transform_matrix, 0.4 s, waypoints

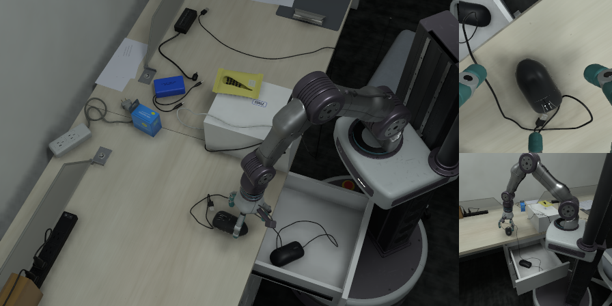R 459 29 827, 16 1 -99, 94 -31 15, 93, tips 0 -53 123, 46 26 124, -46 27 123. Camera 763 677 2280, -21 -49 -84, -91 41 -2
matrix: 0.307 0.937 0.164 0.459 0.950 -0.313 0.011 0.029 0.062 0.153 -0.986 0.827; gripper: 0.093; thumb: 0.000 -0.053 0.123; index: 0.046 0.026 0.124; middle: -0.046 0.027 0.123

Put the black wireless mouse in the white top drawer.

matrix: 0.318 0.937 0.149 0.471 0.947 -0.322 0.007 0.021 0.054 0.139 -0.989 0.820
